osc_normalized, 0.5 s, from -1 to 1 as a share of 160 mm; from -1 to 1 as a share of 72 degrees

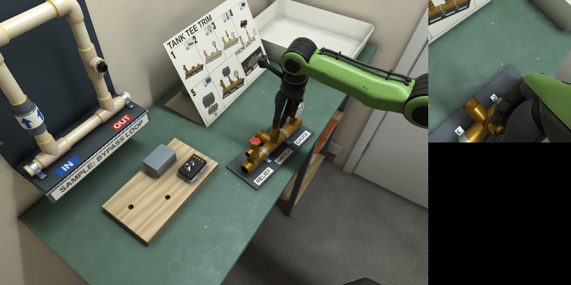R 595 -214 121, 0 53 -85, 0 -85 -53, 16, tips 16 32 124, 24 61 125, 6 65 125, -10 44 55. Base. Camera 446 409 773, 32 -56 -77, -87 -48 -1

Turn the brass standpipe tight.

[-0.007, 0.004, 0.000, 0.019, -0.057, -0.728, 0.95, 0.000, -0.022, 0.009, 0.000, 0.000, 0.000, 0.001, 0.005, 0.000, 0.000, 0.000, 0.000, 0.000, 0.000, 0.000]
